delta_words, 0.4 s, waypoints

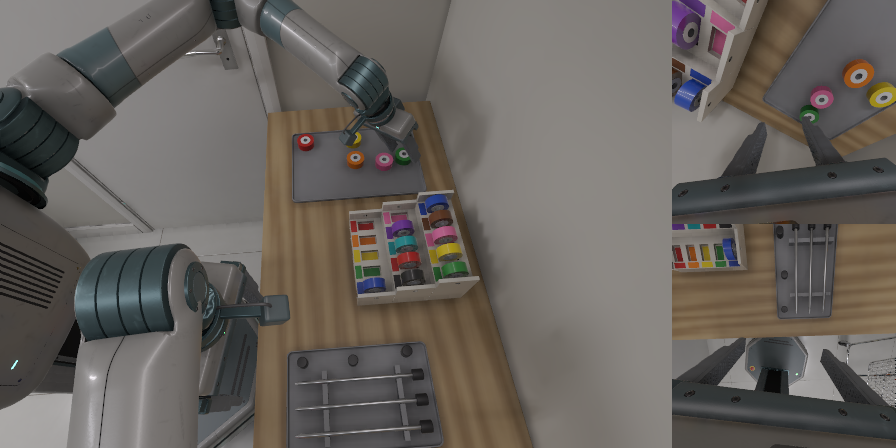R -151 495 71, 0 100 0, -11 0 -99, 128. L 145 622 540, 43 89 16, -69 20 69, 60. Base. Camera 1556, -3 88 48, 100 3 0

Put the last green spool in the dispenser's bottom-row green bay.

R right 0 tipaway 0 L right 21 down 81 away 80 tipaway 24 cw 15 tipright 14
